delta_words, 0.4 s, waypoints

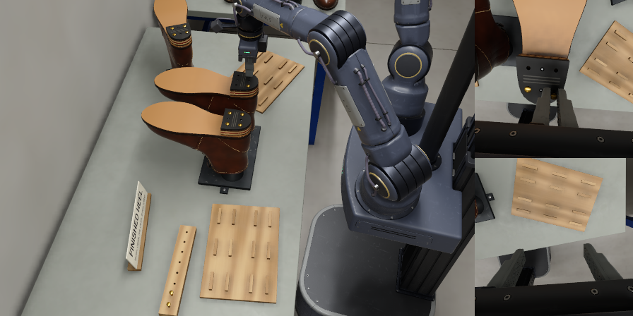R 133 897 1308, 0 100 -1, 27 1 96, 82. L 25 925 1075, 0 100 0, 15 0 99, 9. Base. Camera 1189, -1 77 63, 100 1 0

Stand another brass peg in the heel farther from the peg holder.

R right 0 tipaway 0 L down 2 away 1 open 11 B500500500
